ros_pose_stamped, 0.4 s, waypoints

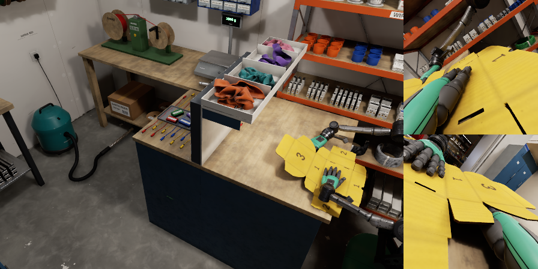R 613 -116 814, 17 35 -92, 37 84 39, 29, tips 55 104 74, 27 143 97, 4 153 102, -17 142 101, -40 123 85. L 457 52 806, -7 -43 -90, -3 90 -43, 31, tips 56 -104 75, 27 -144 96, 4 -156 99, -18 -149 93, -40 -127 80. Base. Camera 532 1271 1982, 39 -67 -63, -86 -51 1
right_pose: {position: {x: 0.6126, y: -0.1162, z: 0.8143}, orientation: {x: 0.203, y: 0.959, z: 0.193, w: 0.046}}
right_gripper: {position: 0.0289}
right_thumb: {thumb_x: 0.0547, thumb_y: 0.1044, thumb_z: 0.0741}
right_index: {index_x: 0.0267, index_y: 0.1433, index_z: 0.0971}
right_middle: {middle_x: 0.0042, middle_y: 0.1533, middle_z: 0.1019}
right_ring: {ring_x: -0.0170, ring_y: 0.1420, ring_z: 0.1013}
right_little: {little_x: -0.0397, little_y: 0.1225, little_z: 0.0854}
left_pose: {position: {x: 0.4574, y: 0.0520, z: 0.8065}, orientation: {x: 0.007, y: -0.974, z: 0.222, w: 0.035}}
left_gripper: {position: 0.0314}
left_thumb: {thumb_x: 0.0559, thumb_y: -0.1037, thumb_z: 0.0748}
left_index: {index_x: 0.0268, index_y: -0.1440, index_z: 0.0958}
left_middle: {middle_x: 0.0044, middle_y: -0.1560, middle_z: 0.0987}
left_ring: {ring_x: -0.0176, ring_y: -0.1488, ring_z: 0.0928}
left_little: {little_x: -0.0397, little_y: -0.1270, little_z: 0.0801}
base: {forward: 0.0000, left: 0.0000, turn_left: 0.000}

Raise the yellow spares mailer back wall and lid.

right_pose: {position: {x: 0.6138, y: -0.1161, z: 0.8164}, orientation: {x: 0.204, y: 0.959, z: 0.193, w: 0.045}}
right_gripper: {position: 0.0296}
right_thumb: {thumb_x: 0.0572, thumb_y: 0.1032, thumb_z: 0.0743}
right_index: {index_x: 0.0266, index_y: 0.1430, index_z: 0.0971}
right_middle: {middle_x: 0.0043, middle_y: 0.1529, middle_z: 0.1027}
right_ring: {ring_x: -0.0173, ring_y: 0.1450, ring_z: 0.0973}
right_little: {little_x: -0.0399, little_y: 0.1228, little_z: 0.0845}
left_pose: {position: {x: 0.4550, y: 0.0520, z: 0.7963}, orientation: {x: 0.008, y: -0.977, z: 0.208, w: 0.043}}
left_gripper: {position: 0.0291}
left_thumb: {thumb_x: 0.0557, thumb_y: -0.1041, thumb_z: 0.0744}
left_index: {index_x: 0.0270, index_y: -0.1427, index_z: 0.0970}
left_middle: {middle_x: 0.0044, middle_y: -0.1521, middle_z: 0.1036}
left_ring: {ring_x: -0.0177, ring_y: -0.1421, ring_z: 0.1005}
left_little: {little_x: -0.0417, little_y: -0.1218, little_z: 0.0864}
base: {forward: 0.0000, left: -0.0008, turn_left: -0.001}
